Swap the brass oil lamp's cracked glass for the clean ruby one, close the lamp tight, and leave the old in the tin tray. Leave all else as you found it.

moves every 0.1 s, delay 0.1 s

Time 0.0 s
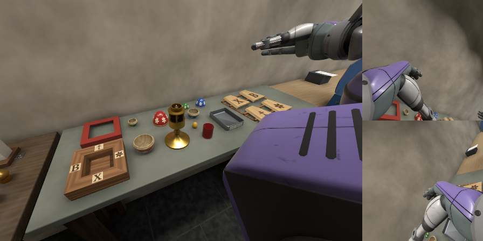C536 R552514351422526556559503581096t515488623i521606624m504606625r487607622e599571290 L424513291580520556549531418096t515512623i521394624m504394625r487393622e405574202 E452536

hold
R500498500 L500497500
R500492500e496495506 L501491500e499490498
R501484499e494489508 L501484499e500482496
R501478499e494482510 L500477499e500476497
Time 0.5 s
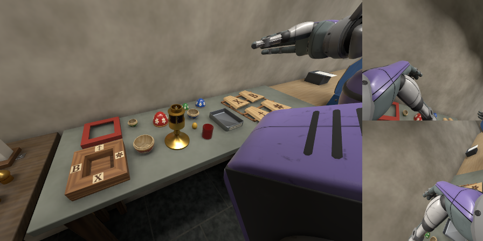C536 R552513351422526556559503581096t515488623i521606624m504606625r487607622e598572292 L424512291580520556549531419096t515512623i521394624m504394625r487393622e405574202 E452536

R500473500500500500500e495477513 L500473500e499473499
R500474500e496477511 L500474500e500474499
R500477500e496479507 L500477500500500501500e501477499
R500478500e496480507 L500478500e501477499
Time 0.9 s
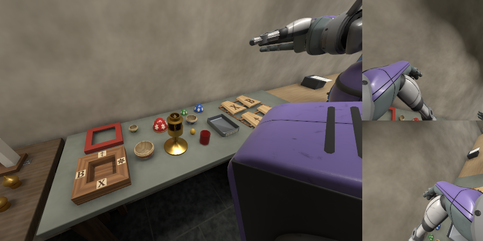C536 R551511353422526556559503581096t515488623i521606624m504606625r487607622e594572298 L423511292580520556549531419096t515512623i521394624m504394625r487393622e403572203 E452536

R500478500e496480506 L500478500e501478498
R500479500e496481505 L500480500e502479497
R499480500e494482506 L500481500e503479497
R499483500e493485504 L499484501500500499500e504481496
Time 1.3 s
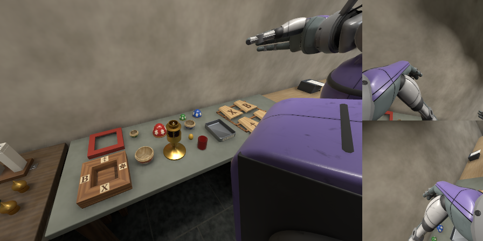C536 R549511354422526556559503581096t515488623i521606624m504606625r487607622e591573302 L421511294580520556549531418096t515512623i521394624m504394625r487393622e402572204 E452536

R499490501e492492503 L499491501e505487496
R499498501e493499503 L499499501
Re497501502
hold
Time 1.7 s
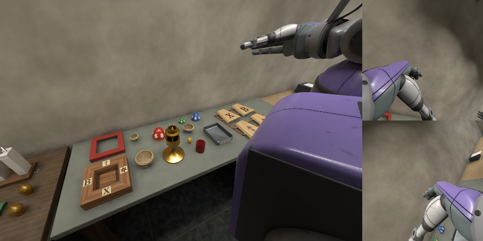C536 R548514356422526556559503581096t515488623i521606624m504606625r487607622e587575305 L420514295581520556549531418096t515512623i521394624m504394625r487393622e403572204 E452536

hold
hold
B500500498
B502500491
B504499479
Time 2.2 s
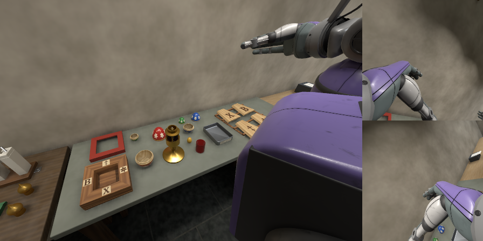C536 R548514356422526556559503581096t515488623i521606624m504606625r487607622e587575305 L420513295581520556549531418096t515512623i521394624m504394625r487393622e402572204 E452536

B507499466
B509499454
B511498444
B513498436
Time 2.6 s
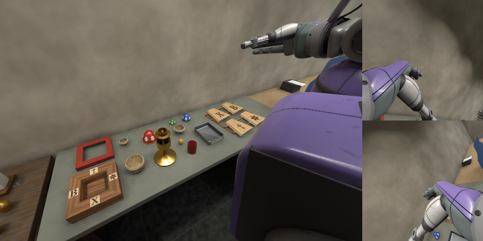C536 R548514356422526556559503581096t515488623i521606624m504606625r487607622e587575305 L420513295581520556549531418096t515512623i521394624m504394625r487393622e402572204 E452536

B515498430
B515497427
B515497425
B515497425
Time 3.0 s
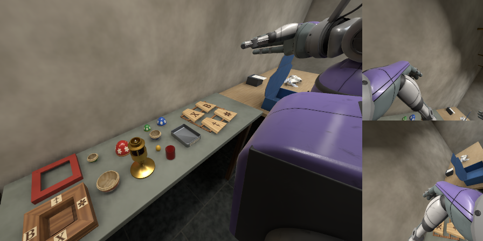C536 R548513356422526556559503581096t515488623i521606624m504606625r487607622e587575305 L420513295581520556549531418096t515512623i521394624m504394625r487393622e403572204 E452536

B514497427
B513498432
B512498439
B511498447
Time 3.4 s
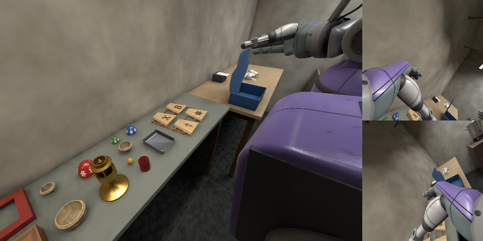C536 R548514356421526556559503581096t515488623i521606624m504606625r487607622e587575305 L420513295581520556549531418096t515512623i521394624m504394625r487393622e403572204 E452536

B509499457
L500500500 B506499468
B503499481
hold
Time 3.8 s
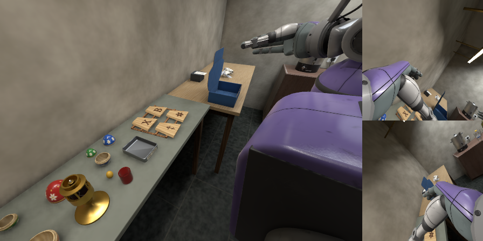C536 R548514356422526556559503581096t515488623i521606624m504606625r487607622e587574305 L420513295581520556549531418096t515512623i521394624m504394625r487393622e403572204 E452536

hold
hold
hold
hold
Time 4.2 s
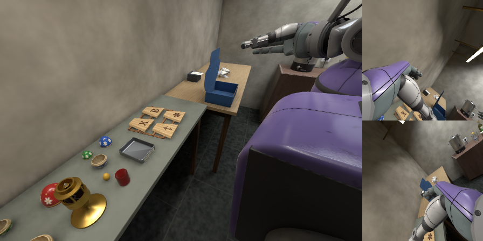C536 R548513356422526556559503581096t515488623i521606624m504606625r487607622e587574305 L420513295581520556549531418096t515512623i521394624m504394625r487393622e402572204 E452536

hold
E510503
E535511
E569522
E598532
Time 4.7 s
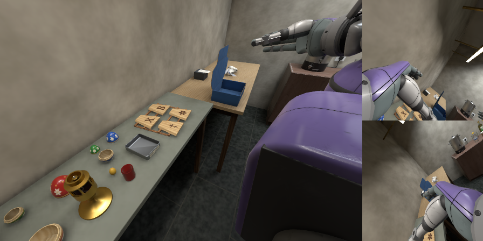C537 R553513353424526560563503578096t515488623i521606624m504606625r487607622e590574301 L423513299583520552545531416096t515512623i521394624m504394625r487393622e401572208 E455537

E613537
E609535
E585527
hold
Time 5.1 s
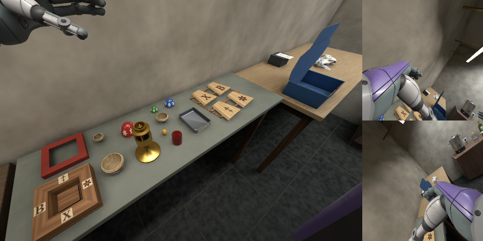C546 R606510314462526589592503539096t515488623i521606624m504606625r487607622e613571251 L465510328598520506500531405096t515512623i521394624m504394625r487393622e403569258 E483546

hold
hold
hold
hold
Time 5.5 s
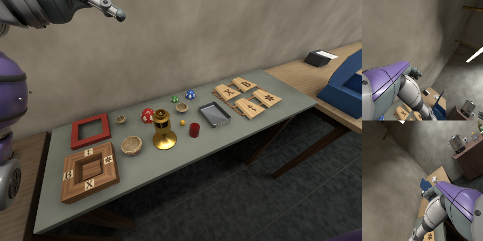C548 R615509301473526593596503527096t515488623i521606624m504606625r487607622e615570237 L476509332598520495489531406096t515512623i521394624m504394625r487393622e407568270 E490549

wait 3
Ri499500500m500490500r500497501
Ri497500500m500466493r500476499
Ri495500500m501445471r501442481
Ri495500500m502451457r502440455
Rm502474462r503463450
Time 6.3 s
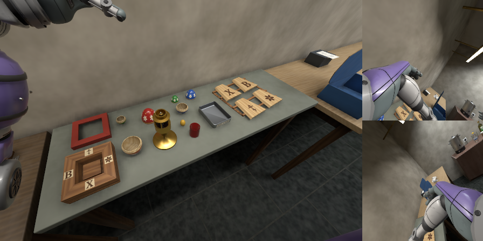C548 R615509301473526593596503527085t515488623i518605624m505570616r487577620e615570237 L476509332598520495489531406096t515512623i521394624m504394625r487393622e407568270 E490549

Rm501492480
Rm500498493r501499486
Rm500500495r500500494
Rm500500496
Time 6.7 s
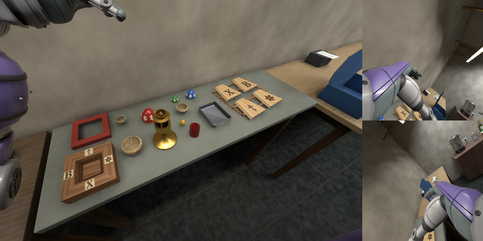C548 R615509301473526593596503527072t515488623i515605624m506543579r490540570e615570237 L476509332598520495489531406096t515512623i521394624m504394625r487393622e407568270 E490549

hold
R500501501t500503501i500492502 L500501500500500501500t500498501i500502501m500503500r500503500
R498506508499499500500t500508502i500486502 L502508502502502505500t500496501i500505501m500505500r500505500
R495511516497499500500t500511501i500484501 L505516504504503511500t500496501m500505500r500505500
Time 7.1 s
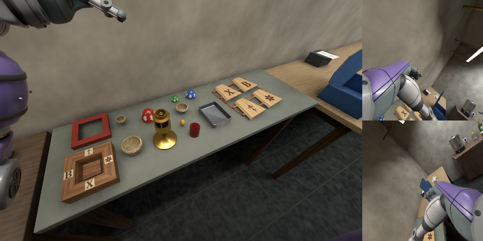C548 R615510302473526593596503528068t515489623i515601625m506543575r490540566e614571237 L477510332598521494488531406096t515511623i521396625m504395625r488395622e407568270 E490549

R491519525495498500500t500512501 L507526505506506517500t500494501i500506500m500505500r500505500
R488525533494497499500t500510500i500497500 L507535506507509523500i500503500m500501500r500505500
R482533539493496499500t500503500i500496500m500500499 L505543506510513527500t500491501i500504501m500502500
R477538540492495498500t500512500i501484499m500500497r500501498 L503547504512516529500t500499500i500501500m500502500
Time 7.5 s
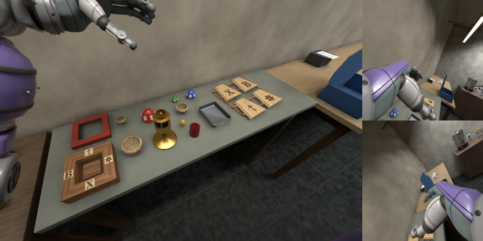C548 R610519314469533589595505531048t515503625i515588625m506543575r490540566e614572236 L479524334587549488468534412088t515504625i521402625m504400625r488402622e407565272 E490549

R471541539492494498500t500502500i500499500m500500499r500501500 L500548502513520528500t500496501i500504501
R468541536493493498500t500506500i500498500 L497545500513523526500t500489501i500508500m500504500
R464541532494493497500t500497499i500509500m500500502r500500501e503495500 L495542498512525523500t500499500i500499500m500501500
R461541528494492496500i500505500m500500501 L494539496512528521500t500496500i500501500m500502500
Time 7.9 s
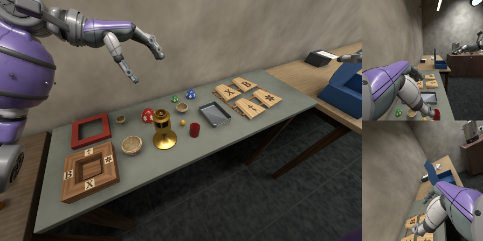C548 R597538330462544581592506539039t515509625i515582625m506543573r490541566e613573236 L477546334554581478430529435074t515496626i521409626m504404625r488403622e409561277 E490549

R458540523495491496500 L494533496512530517500t500508498i500495499m500499500
R455540520495491497500 L494530496512531514500t500506499
R452539516496490497500 L494526495512533512500
R450537511497489497500 L495521496511534509500e512485512
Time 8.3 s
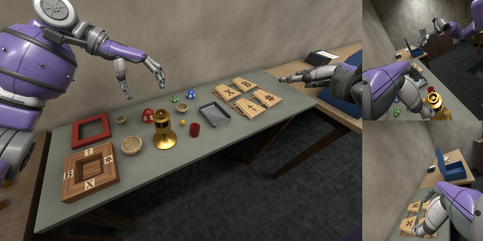C548 R578556340455553572586505550044t515506624i515587626m506543574r490541566e615570239 L473561332522595477404517478083t515502625i521404625m504403625r488403622e414557282 E490549

R449535506497488497500 L498516496509534507500e509478512
R447534503497488497500 L500513497509535505500e508474512
R446533499498488497500 L501509498508536503500e511472512
R445530495499487498500 L503505499507536501500e515471512
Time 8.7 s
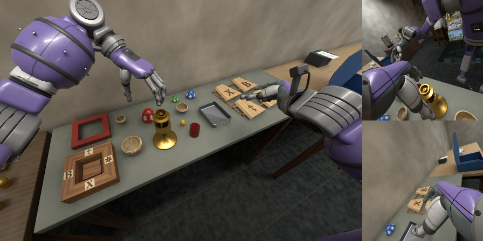C548 R555572342447558561577503564044t515506624i515587626m506543574r490541566e614569247 L472568331502599484406507532085t515503625i521404625m504403625r488403622e419548287 E490549

R445528490499486498500 L506501500507536499500e520470513
R446526486500486498500 L508497500506535498500e523472512
R446524482500486499500 L511493501505535498500e528470511
R445523479500486499500 L514491501504536498500e532464509
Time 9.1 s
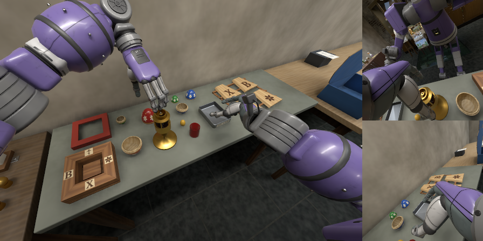C548 R530584337437560549562501578044t515506624i515587626m506543574r490541566e605579253 L474568331498600494436503577085t515503625i521404625m504403625r488403622e427536292 E490549

R446522475501486500500 L516487500504534498500e532459506
R449522475501487500500 L515487500503529498500e531460501
R456525483500492500500 L513489500502522498500e529467500
R464528492500496500500 L510492500501515499500e523477499
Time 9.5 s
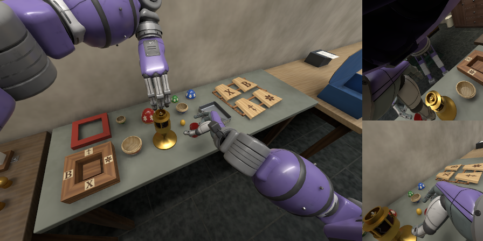C548 R507594327430561537546500589044t515506624i515587626m506543574r490541566e593591253 L481562331499600500478500598085t515503625i521404625m504403625r488403622e441519295 E490549

R473525497 L505497500500507500500e513490499
R482519498 L501500500500502500500e504496500
R491510499
L500499500
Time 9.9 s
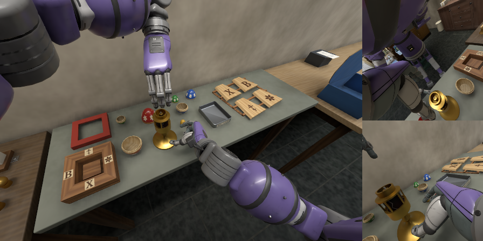C548 R497604325429561536545500589044t515506624i515587626m506543574r490541566e583598251 L483561331500600500488500599085t515503625i521404625m504403625r488403622e448513295 E490549

hold
hold
R492505503 L499510499t500498500i500504500m500503500r500503500
R484510506 L498520498t500496500i500506500m500505500r500505500
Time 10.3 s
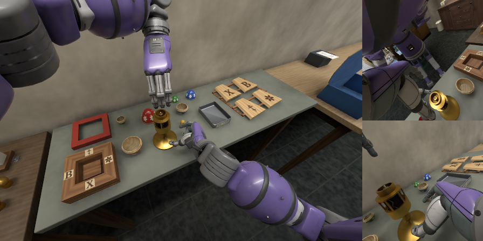C548 R496605325429561536545500589044t515506624i515587626m506543574r490541566e583598251 L483562331500600500488500599085t515503625i521404625m504403625r488403622e448513295 E490549

R478514508500499500500 L497530497t500496500i500506500m500505500r500505500
R477515508 L498535497t500496500i500506500m500505500r500505500
R483516506 L499538498t500496500i500506500m500505500r500505500e495517502
R491517503 L500539499t500496500i500506500m500505500r500505500e500518503
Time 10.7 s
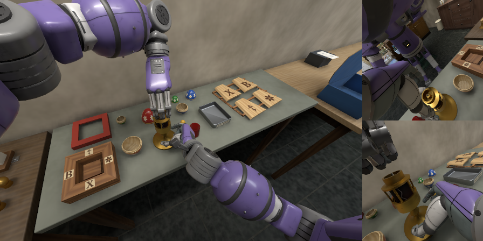C548 R487611329429561535544500590044t515506624i515587626m506543574r490541566e574602252 L482575330500600500488500599072t515498625i521412625m504409625r488409622e444519295 E490549

R497514501 L500535500t500496500i500506500m500505500r500505500e501518502
R499512500 L500531500t500496500i500506500m500505500r500505500e502516502
R500511500 L500524500t500496500i500505500m500505500r500505500e503511501
R501513500i499499500 L500516500t500496500i500505500m500505500r500505500e502508501
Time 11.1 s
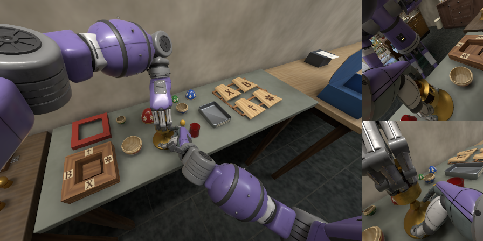C548 R485615329428560535544500590046t518505624i516589625m506543574r490541566e572603251 L482590330500600500488500599061t515493625i521419625m504416625r488416622e444526296 E490549

R501512500t496502501 L500508501t500496500i500500501m500505500r500505500
R500511500t493503501 Lt500496500i500499500m500505500r500505500
Rt493505501 Lt500496500i500499500m500505500r500505500
Rt494509500i497493500m500500499r500500499 Lt500494499i500505499m500502499r500505500
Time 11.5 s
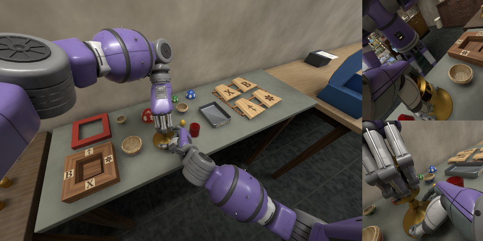C548 R485616330428559536544499590049t521503625i518590625m506543574r490541566e572603251 L482593330500600500488500599055t516490625i521420626m504420625r488422622e445529297 E490549

Rt495516499i498486500m500500497r500500497 Lt501480497i500513498m500506498r500503500
Rt495524498i498478499 Lt502467493i500519496m500510497
Rt496525498i499476499m500500497r500500497 Lt502465492i499520496m500511497
Rt494521499i498479499m500500497r500500497 Lt502464491i499522496m500514497r500502500
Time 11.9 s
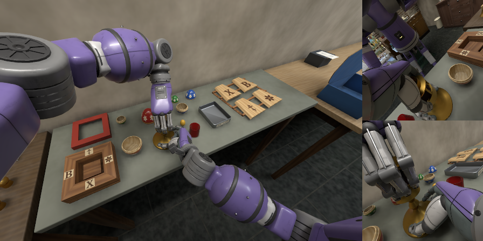C548 R485616330428559536544499590044t523507624i518589626m506543571r490541563e572603251 L482593330500600500488500599051t516487624i521422625m504420625r488425622e445529297 E490549

Rt492513499i498483499m500500497 Lr500503500
Rt491508500i497488500m500500497r500500497
Rt491504500i497491500m500500497 Li499523495
Rt491502500i497493500m500500497r500501497 L499500502t501464491r500505499
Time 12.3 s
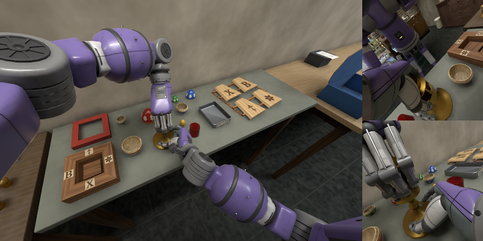C548 R485616330428559536544499590041t525510624i518588626m506544568r490541560e572603251 L482593330500600500488500599050t516487624i521422625m504421625r488427622e445529297 E490549

Rt491501500i497494500m500501498
Rt491500500i497495500m500500501r500501500
Rt491499500i497496500m500500503r500500503
Ri497497500m500500504r500499504
Rt491499500m500500503
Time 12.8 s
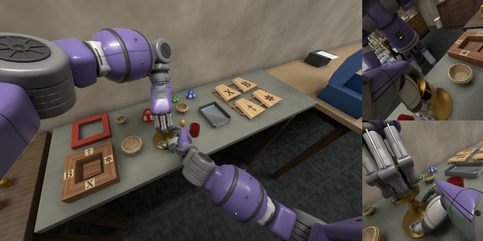C548 R485616330428559536544499590042t524509624i518588626m506544568r490542560e572603251 L482593330500600500488500599050t516487624i521422625m503421625r487428622e445529297 E490549

Rt491499500i497497500m500500503r500499503 L500500502500499500500
L500500502500498500500
Rm500500502r500500502 L500500502500496500500
Rt492502500i497495500 L500500502500491500500
